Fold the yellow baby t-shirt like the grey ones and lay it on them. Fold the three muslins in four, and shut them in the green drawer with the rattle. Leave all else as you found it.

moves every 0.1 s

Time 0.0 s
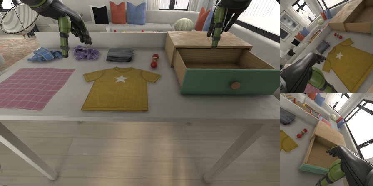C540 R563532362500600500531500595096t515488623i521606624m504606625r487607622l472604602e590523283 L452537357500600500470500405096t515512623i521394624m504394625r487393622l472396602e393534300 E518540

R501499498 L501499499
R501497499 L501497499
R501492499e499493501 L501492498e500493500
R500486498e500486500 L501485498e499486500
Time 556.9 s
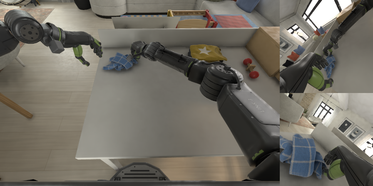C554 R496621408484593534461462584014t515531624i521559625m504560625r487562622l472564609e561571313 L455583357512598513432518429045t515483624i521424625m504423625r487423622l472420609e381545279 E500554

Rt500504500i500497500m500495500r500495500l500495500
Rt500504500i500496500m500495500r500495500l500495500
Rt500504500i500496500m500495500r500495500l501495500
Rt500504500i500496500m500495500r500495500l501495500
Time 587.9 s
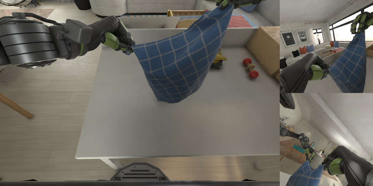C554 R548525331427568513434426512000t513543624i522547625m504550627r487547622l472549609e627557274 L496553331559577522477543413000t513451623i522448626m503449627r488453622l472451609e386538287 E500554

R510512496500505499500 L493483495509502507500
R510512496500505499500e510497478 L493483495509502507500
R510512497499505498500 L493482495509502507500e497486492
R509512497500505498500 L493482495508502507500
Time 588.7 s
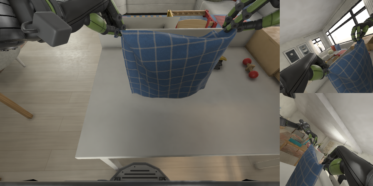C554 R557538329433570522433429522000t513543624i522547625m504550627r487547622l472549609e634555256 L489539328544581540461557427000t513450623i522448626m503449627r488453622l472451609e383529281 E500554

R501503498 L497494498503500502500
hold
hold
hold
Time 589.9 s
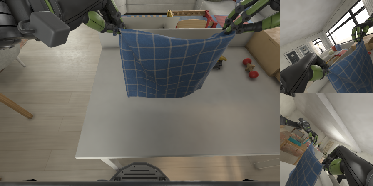C554 R557538329433571523433429523000t513543624i522547625m504550627r487547622l472549609e634554255 L489539328543580541461558428000t513450623i522448626m503449627r488453622l472451609e383529281 E500554

hold
hold
hold
hold
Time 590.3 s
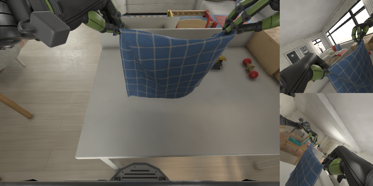C554 R557538329433571523433429523000t513543624i522547625m504550627r487547622l472549609e634554255 L489539328543580541461558428000t513450623i522448626m503449627r488453622l472451609e383529281 E500554

hold
hold
hold
hold
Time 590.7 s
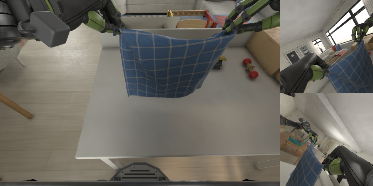C554 R557538329433571523433429523000t513543624i522547625m504550627r487547622l472549609e634554255 L489539328543580541461558428000t513450623i522448626m503449627r488453622l472451609e383528281 E500554

hold
hold
hold
hold
hold
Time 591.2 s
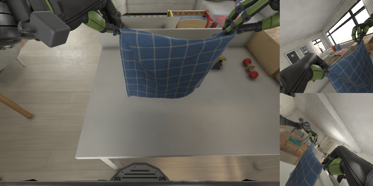C554 R557538329433571523433429523000t513543624i522547625m504550627r487547622l472549609e634554255 L489539328543580541461558428000t513450623i522448626m503449627r488453622l472451609e383528281 E500554

hold
B500499500
B497493500
R499499499 L499499498 B491483501
B485471502
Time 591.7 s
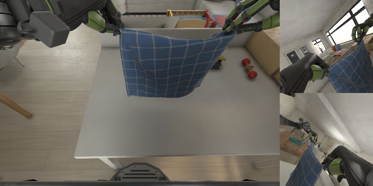C554 R557538329433571523433430523000t513543624i522548625m504550627r487547622l472549609e636554254 L489539328543580541461558428000t513450623i522448626m503449627r488453622l472451609e385528279 E500554

L506497495 B480461502
B476453502
B473447502
B472444503
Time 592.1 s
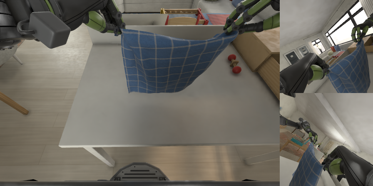C554 R557538329433571523433429523000t513543624i522547625m504550627r487547622l472549609e635554254 L489538328543580542461558429000t513450623i522448626m503449627r488453622l472451609e384528281 E500554

B472444503
B473446502
B475450502
B478456502
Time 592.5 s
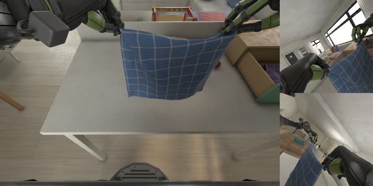C554 R557539330433570523433429523000t513543624i522547625m504550627r487547622l472549609e633554255 L489538328542580541461558428000t513450623i522448626m503449627r488453622l472451609e382529281 E500554

B482465502
B488476501
B494487501
hold
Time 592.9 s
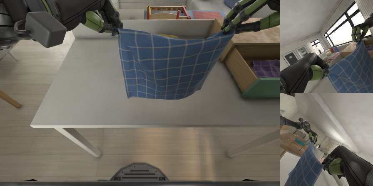C554 R556538330433570523434429523000t513543624i522547625m504550627r487547622l472549609e632554257 L488538328542580542461558429000t513450623i522448626m503450627r488453622l472451609e381529281 E500554

hold
hold
R502499499
hold
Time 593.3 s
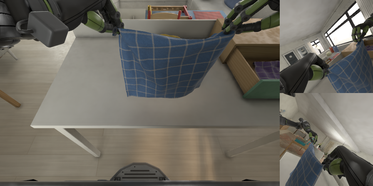C554 R557538329433571523433429523000t513543624i522547625m504550627r487547622l472549609e635554255 L489539328543580541461558428000t513450623i522448626m503450627r488453622l472451609e384529280 E500554

hold
hold
hold
hold
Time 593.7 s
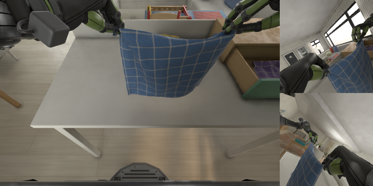C554 R557538329433571523433429523000t513543624i522547625m504550627r487547622l472549609e634554255 L489539328543580541461558428000t513450623i522448626m503450627r488453622l472451609e383529281 E500554

hold
hold
hold
hold
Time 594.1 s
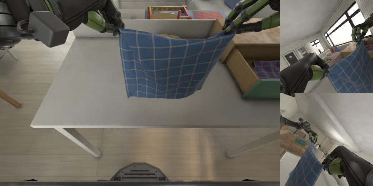C554 R557538329433571523433429523000t513543624i522547625m504550627r487547622l472549609e634554255 L489539328543580541461558428000t513450623i522448626m503450627r488453622l472451609e383529281 E500554

hold
hold
hold
hold
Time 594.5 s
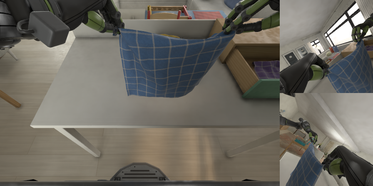C554 R557538329433571523433429523000t513543624i522547625m504550627r487547622l472549609e634554255 L489539328543580541461558428000t513450623i522448626m503450627r488453622l472451609e383529281 E500554

hold
hold
R497499498500502499500 L497499498
R495500497499504498500 L494499498499501501500
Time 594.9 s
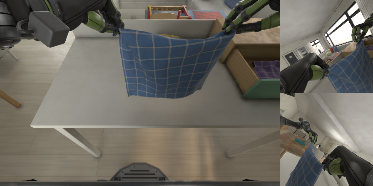C554 R557538329433571523433429523000t513543624i522547625m504550627r487547622l472549609e634554255 L489539328543580541461558428000t513450623i522448626m503450627r488453622l472451609e383529280 E500554

R491500496498505497500 L491500497
R489500496498507497500 L489501498498501501500
R489501497498508497500 L488501498498502501500
R489501497498507497500 L487500498498502502500
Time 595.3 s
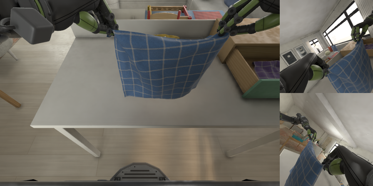C554 R553539329439575527433433532000t513543624i522548625m504550627r487547622l472549609e635552253 L485539328542582538458555428000t513450623i522448626m503449627r488453622l472451609e380530276 E500554

R488500496498507497500 L487501498498502502500
R488500496498508497500 L488501498498502501500
R489501496498508496500 L489501498498501501500t509463475
R489501496498507496500 L488501498498501502500
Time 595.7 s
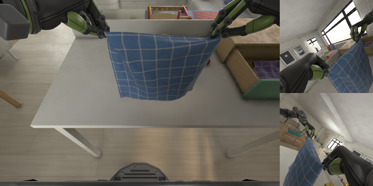C554 R549540328445578531434437541000t513543624i522548625m504550627r487547622l472549609e635551253 L480540327541584535456552427000t513450623i522448626m503449627r488453622l472451609e377532271 E500554

R489501496498507497500 L488501498498502502500
R489501496498508497500 L488500498498502501500
R489501496498508497500 L489500498497502501500
R489501497498507497500 L489501498
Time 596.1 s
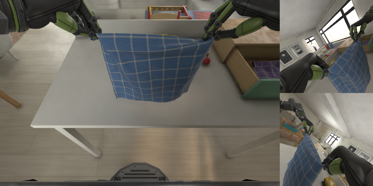C554 R544541327454582534436443551000t513543624i522548625m504550627r487547622l472549609e634550256 L475541326540586530452548426000t513450623i522448626m503450627r488453622l472451609e375534267 E500554

R489501497498507497500 L488501499498501502500
R489500497498508497500 L488501499498502502500
R489501497498508496500 L489500498498502501500
R490501497498507497500 L489501498498502501500
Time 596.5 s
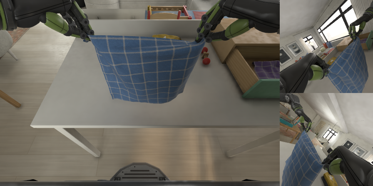C554 R540542326461585536439447559000t513543624i522548625m504550627r487547622l472549609e632550263 L470542326539588527450545426000t513449622i522448626m503450627r488453622l472451609e373536264 E500554

R492500497498506498500 L491500498498502501500
R495500498499505498500 L493500498499501501500
R497500498
hold
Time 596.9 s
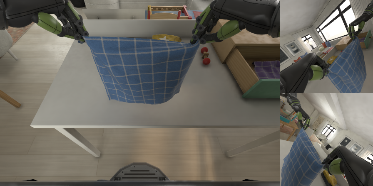C554 R537543325467587537442450565000t513543624i522548625m504550627r487547622l472549609e631550268 L467542326539589524448543426000t513449622i522448626m503450627r488453622l472451609e373537262 E500554

L500499499
hold
hold
hold
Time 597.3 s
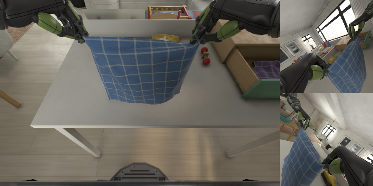C554 R537543325467587537442450564000t513543624i522548625m504550627r487547622l472549609e630550268 L467542326538589524448543426000t513449622i522448626m503450627r488453622l472451609e372537262 E500554

hold
hold
hold
hold
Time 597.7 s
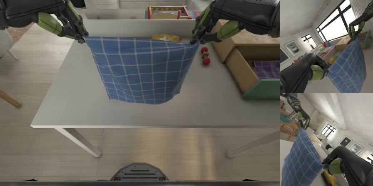C554 R537543325467587537442450564000t513543624i522548625m504550627r487547622l472549609e630550268 L467542326538589524448543426000t513449622i522448626m503450627r488453622l472451609e372537262 E500554

hold
hold
hold
R501502502499501499500 L501503501499500501500
R501507505498501499500 L502507505
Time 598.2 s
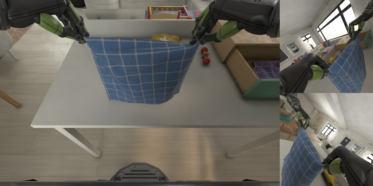C554 R537544326468587537442451565000t513543624i522548625m504550627r487547622l472549609e630550269 L467543326538590524448542426000t513449622i522448626m503450627r488453622l472451609e373537262 E500554

R500511509498501498500 L502511509498499502500
R500514512497502498500 L502514511498499502500
R500515514497502498500 L502514513499499502500
R500514514498501498500 L501514515499499502500e504498509
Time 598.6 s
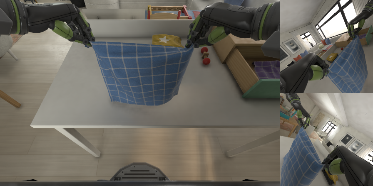C554 R538550332471589534442455568000t513543624i522548625m504550627r487547622l472549609e629552272 L468550332535591522448538424000t513449622i522447626m503450627r488453622l472451609e374537266 E500554

R500512515498501498500 L500512515499499502500
R500511516498501498500 L500511515i496526486
R500512517 L500512516500500502500
R500512517499502499500 L500512517500500502500
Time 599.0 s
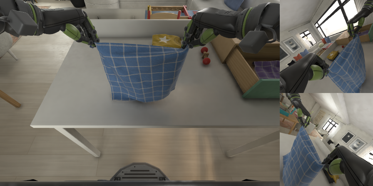C554 R538556339473591532442458570000t513543624i522548625m504550627r487547622l472549609e627554276 L468555339532592521447536423000t513449622i522447626m503450627r488453622l472451609e376537270 E500554

R500511516499502499500 L501512516499499501500
R500512516498501499500 L500511516499499501500
R500512516499501498500e496502507 L500512516
R500512516499501498500 L500512516500500501500
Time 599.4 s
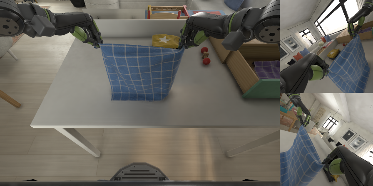C554 R538561346475592530442461572000t513543624i522548625m504550627r487547622l472549609e624556279 L468560346531593520448534422000t513449622i522447626m503450627r488453622l472451609e378538275 E500554

R500511516499501499500 L500513515500499502500
R500512516 L500512515
R500512515499501499500 L500512516500500501500
R500512515 L500512516499499501500
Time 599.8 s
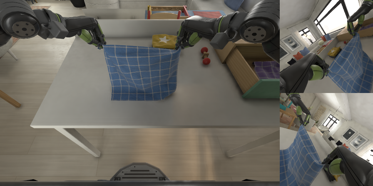C554 R538568354477593528442464573000t513543624i522548625m504550627r487547622l472549609e622559282 L468567354529594520448533421000t513449622i522447626m503450627r488453622l472451609e380539279 E500554

R500512516499501499500 L500512516499499501500
R500512516498501499500 L500512516
R500512516 L500512515500500501500e507501510
R500512516499501498500 L500512515500499502500e507500510
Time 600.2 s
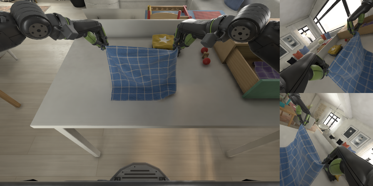C554 R538574361479594526443466575000t513543624i522548625m504550627r487547622l472549609e619561286 L468573361527594519448531421000t513448622i522447626m503450627r488453622l472451609e383540283 E500554

R500511516499501498500 L501510516e508501511
R500511516499501499500 L500511516499499501500
R500512516499501499500 L500512516
R500512517499501499500 L500512516500500501500t507466476
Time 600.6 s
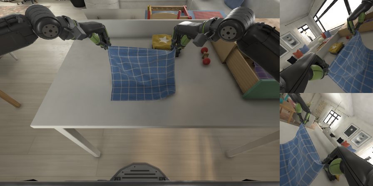C554 R538579369481595525443469576000t513543624i522548625m504550627r487547622l472549609e615563289 L468579369525595518448529420000t514447622i523446626m503451626r488453622l472451609e387542288 E500554

R500511517499501499500 L500511516500499502500
R500511516498501498500 L500511516499499502500
R500511516498501498500 L500512516499499502500
R500511516498502498500 L500511516499499502500
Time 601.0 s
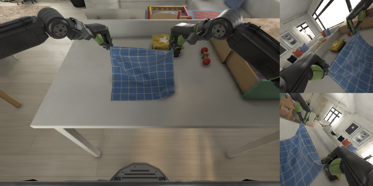C554 R538584375483596522443472577000t513543624i522548625m504550627r487547622l472549609e611565293 L468583375523596517448527419000t514447622i523446626m503451626r488453622l472451609e391543293 E500554

R500509513 L500508513
R500505508499501499500 L500506509500499501500
R500502503
hold
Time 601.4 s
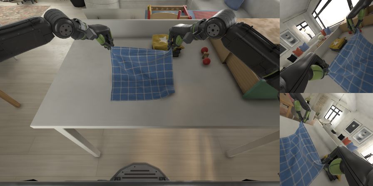C554 R538587380485597521444474579000t513543624i522548625m504550627r487547622l472549609e608565296 L468587380521596517448525418000t514447622i523446626m503451626r488453622l472451609e394545295 E500554

hold
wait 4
R501499499
L501498499
hold
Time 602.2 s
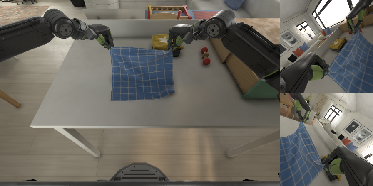C554 R538587380485597521444474579000t513543624i522548625m504550627r487547622l472549609e608565296 L468586380521596517449525418000t514447622i523446626m503451626r488453622l472451609e394545296 E500554

R501498499
L500499499
hold
R500499499
hold
R500500498 L500500497
R501502495499500499500 L501502494
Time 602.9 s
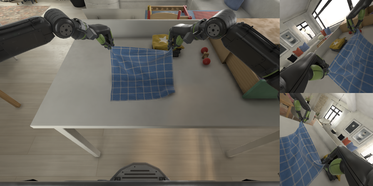C554 R538587380485597521444474579000t513543624i522548625m504550627r487547622l472549609e608565296 L468587380521596517449525418000t514447622i523446626m503451626r488453622l472451609e394545296 E500554

R502505491 L502505489500499501500
R503507488499500499500 L503507485500499502500
R504508486498500498500 L504508483499499502500e497498497
R504508485 L504509483499499502500e498498498
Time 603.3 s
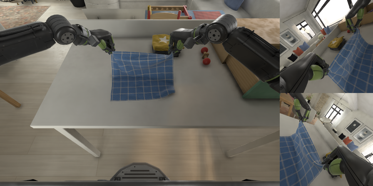C554 R539591375487597519443477579000t513543624i522548625m504550627r487547622l472549609e610566293 L470590375519597516449524417000t514447622i523446626m503451626r488453622l472451609e392545294 E500554

R503509485498500499500 L504509483
R504509485498500499500 L504509482499499501500
R503509485498499499500 L504509482499498502500
R503508485499500498500 L504508483
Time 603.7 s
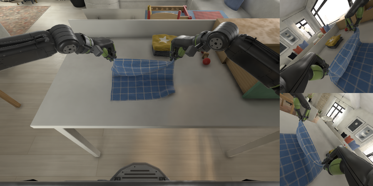C554 R541595369488598516442480579000t513543624i522548625m504550627r487547622l472549609e613567290 L471594368516597516450522416000t514447622i523446626m503451626r488453622l472451609e391546293 E500554

R503509485499500498500 L503509483499499502500
R503509485498500499500 L503509482
R503509486498500499500 L503509482499499502500
R502509485498500499500 L503509483499499502500
